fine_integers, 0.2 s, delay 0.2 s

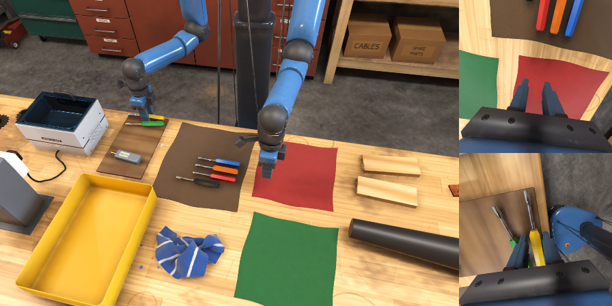R 336 -365 904, 0 0 -100, -100 6 0, 30. L 583 123 971, 0 0 -100, -100 10 0, 30. Camera 1181 131 1799, -61 -13 -78, -16 99 -4
33628,-36523,90376,21500,-22847,21,2975,58326,12265,97142,21120,-23244,24,2954

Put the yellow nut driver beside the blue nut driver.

33646,-36525,90447,21501,-22846,20,0,58325,12261,97142,21120,-23245,22,2955
